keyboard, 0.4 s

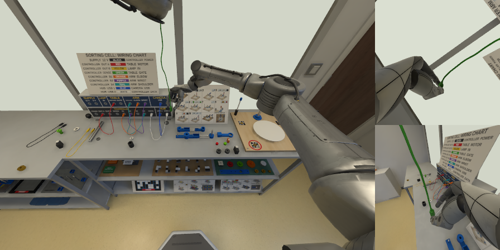R -87 407 566, -38 77 -52, -81 0 59, 15, tips 15 29 134, 17 73 135, 7 47 80, -11 43 71. L -114 -53 571, -74 2 67, -67 0 -74, 0, tips 17 -39 135, 17 -61 136, 7 -49 67, -11 -47 60. Base. Camera 1500, 0 70 72, 100 0 0

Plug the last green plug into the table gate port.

R> d3 s10 q3 x7 thumb 1 3 0 index 0 -3 0
